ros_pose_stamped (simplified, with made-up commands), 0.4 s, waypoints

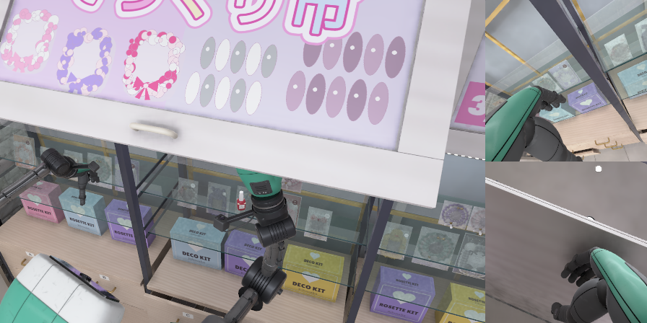R 204 -318 624, 70 18 69, -72 18 67, 41, tips 15 19 124, 21 75 125, 4 75 125, -12 75 122, -27 77 109. L 579 220 114, 0 0 -100, -100 0 0, 96, tips 15 12 123, 21 -106 124, 4 -106 125, -13 -107 122, -28 -104 102. Camera -387 -349 965, 81 4 -59, 6 -100 1
right_pose: {position: {x: 0.2038, y: -0.3177, z: 0.6241}, orientation: {x: 0.180, y: 0.348, z: 0.615, w: 0.684}}
right_gripper: {position: 0.0406}
right_thumb: {thumb_x: 0.0152, thumb_y: 0.0190, thumb_z: 0.1242}
right_index: {index_x: 0.0212, index_y: 0.0746, index_z: 0.1254}
right_middle: {middle_x: 0.0039, middle_y: 0.0747, middle_z: 0.1253}
right_ring: {ring_x: -0.0124, ring_y: 0.0751, ring_z: 0.1216}
right_little: {little_x: -0.0275, little_y: 0.0770, little_z: 0.1095}
left_pose: {position: {x: 0.5795, y: 0.2203, z: 0.1139}, orientation: {x: 0.708, y: -0.706, z: 0.000, w: 0.000}}
left_gripper: {position: 0.0960}
left_thumb: {thumb_x: 0.0151, thumb_y: 0.0120, thumb_z: 0.1231}
left_index: {index_x: 0.0211, index_y: -0.1057, index_z: 0.1242}
left_middle: {middle_x: 0.0040, middle_y: -0.1062, middle_z: 0.1253}
left_ring: {ring_x: -0.0125, ring_y: -0.1069, ring_z: 0.1215}
left_little: {little_x: -0.0281, little_y: -0.1044, little_z: 0.1022}

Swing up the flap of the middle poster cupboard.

right_pose: {position: {x: 0.1888, y: -0.3124, z: 0.6430}, orientation: {x: 0.181, y: 0.349, z: 0.615, w: 0.684}}
right_gripper: {position: 0.0407}
right_thumb: {thumb_x: 0.0151, thumb_y: 0.0192, thumb_z: 0.1242}
right_index: {index_x: 0.0212, index_y: 0.0745, index_z: 0.1254}
right_middle: {middle_x: 0.0040, middle_y: 0.0744, middle_z: 0.1252}
right_ring: {ring_x: -0.0123, ring_y: 0.0750, ring_z: 0.1217}
right_little: {little_x: -0.0274, little_y: 0.0768, little_z: 0.1095}
left_pose: {position: {x: 0.5795, y: 0.2217, z: 0.1144}, orientation: {x: 0.708, y: -0.707, z: 0.000, w: 0.001}}
